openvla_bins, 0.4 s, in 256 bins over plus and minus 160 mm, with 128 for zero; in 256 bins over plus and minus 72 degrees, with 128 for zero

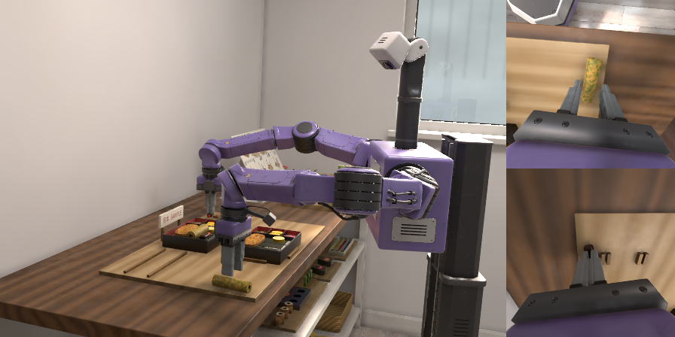R -153 148 2107, -4 98 17, 99 6 -15, 4. L -50 240 1420, -4 98 17, -45 14 -88, 36. Base. Camera 542, 4 -99 -17

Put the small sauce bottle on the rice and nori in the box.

133 126 139 128 128 128 19 128 128 128 128 128 128 97 128 128 128
